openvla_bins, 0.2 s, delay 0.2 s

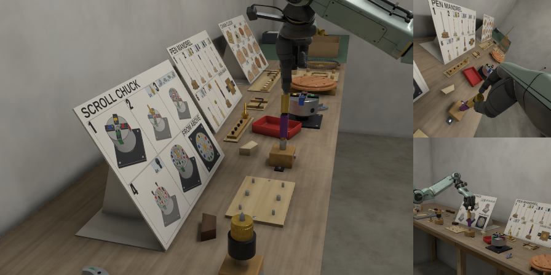R 194 -136 969, 3 92 39, 18 -38 90, 15, tips 19 32 149, 22 77 150, 8 54 83, -13 50 75. Base. Camera 468, -2 -92 -38

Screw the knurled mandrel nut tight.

128 128 128 128 128 128 1 127 133 127 129 124 127 128 128 128 128 128 128 128 128 128
